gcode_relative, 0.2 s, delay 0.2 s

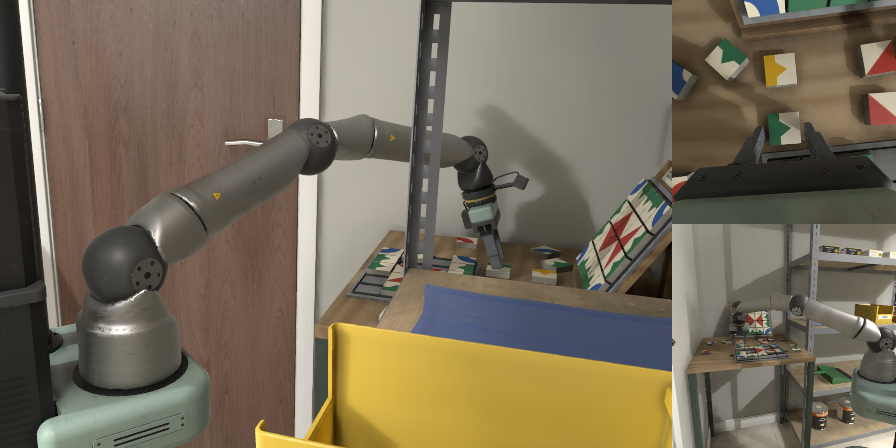R 792 -43 28, 20 -28 -94, -80 -60 0, 56. Base. Camera -231 -885 443, 56 78 -27, 82 -58 3

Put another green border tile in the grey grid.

G91 G1 X-0.3 Y-0.2 Z-1.5
